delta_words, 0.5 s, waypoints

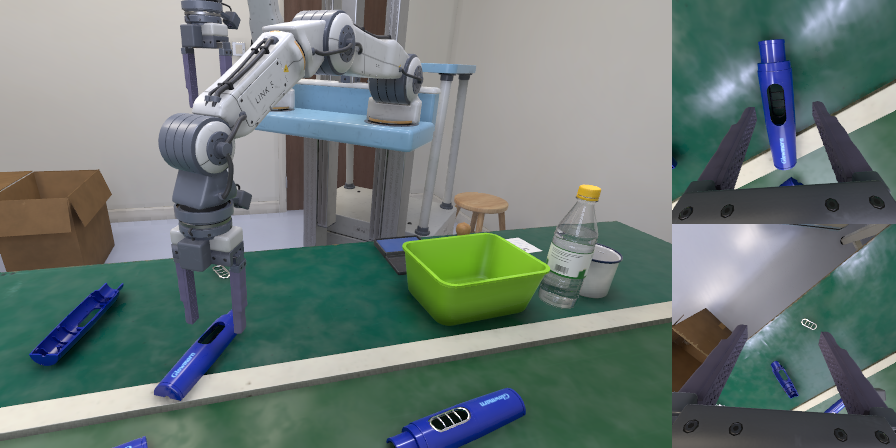R -241 84 779, 0 100 0, 87 0 -50, 80. L -156 337 445, 0 100 0, 97 0 -23, 62. Camera 389, 1 39 92, 100 -4 0

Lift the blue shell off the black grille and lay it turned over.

R right 0 L left 7 down 40 away 2 tipaway 0
